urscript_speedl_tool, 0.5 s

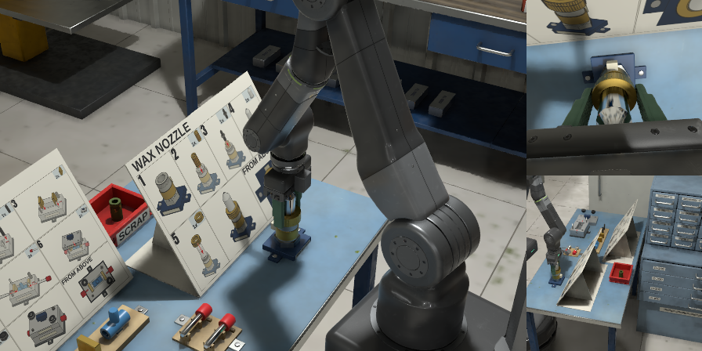R 41 997 1258, 0 100 0, 52 0 85, 56. Base. Camera 1083, 0 58 81, 100 1 0

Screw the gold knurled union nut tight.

speedl(in_tool([0.001, -0.001, -0.002, 0.00, 0.00, 0.00]), a=5)
rq_move(89)
set_base([0.000, 0.000, 0.000])
